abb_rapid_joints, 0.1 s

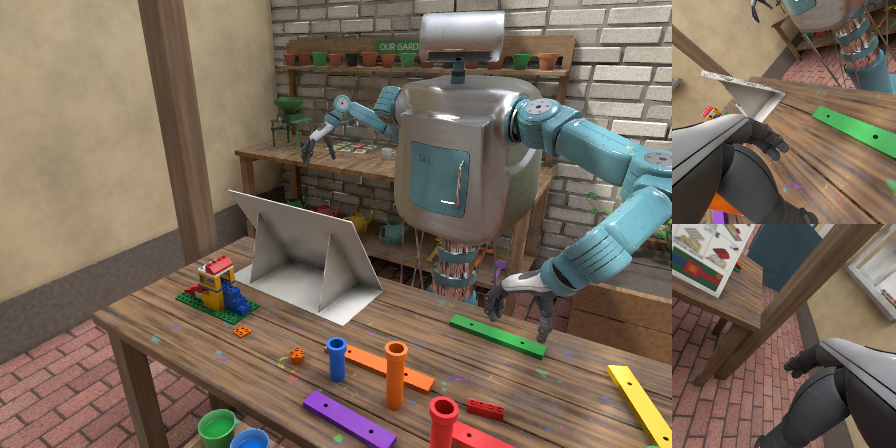R joints -49 19 92 121 86 -83 -28, 98 -581 218, 0 -1 -100, 97 -26 0, 96, tips 15 -12 123, 21 106 124, 4 106 125. L joints 67 71 -69 76 121 -81 -94, 436 424 149, -1 -1 -100, 2 100 -1, 76, tips 15 -1 124, 24 -92 125, 6 -92 125. Torso joints 292. Base. Camera 1130 716 654, -60 -70 -40, -76 66 -2
T_ROB_R: MoveAbsJ [-49.0,18.5,92.0,120.8,85.9,-83.3,-28.4], vmax, fine, tool0;
T_ROB_R: g_MoveTo 96.0;
T_ROB_R: Set_thumb [15.0,-12.0,123.1];
T_ROB_R: Set_index [21.2,105.7,124.2];
T_ROB_R: Set_middle [4.0,106.3,125.3];
T_ROB_L: MoveAbsJ [66.9,71.2,-68.7,75.8,120.6,-80.7,-94.1], vmax, fine, tool0;
T_ROB_L: g_MoveTo 75.6;
T_ROB_L: Set_thumb [14.8,-1.5,124.2];
T_ROB_L: Set_index [23.6,-92.3,125.2];
T_ROB_L: Set_middle [6.3,-91.9,124.9];
Set_torso [291.9];
Set_base [0.0,0.0,0.0];

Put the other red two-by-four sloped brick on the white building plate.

T_ROB_L: MoveAbsJ [66.3,66.0,-68.2,67.7,119.3,-75.2,-89.7], vmax, fine, tool0;
T_ROB_L: g_MoveTo 75.9;
T_ROB_L: Set_thumb [14.8,-1.1,124.2];
T_ROB_L: Set_index [23.6,-92.7,125.2];
T_ROB_L: Set_middle [6.2,-92.1,124.9];
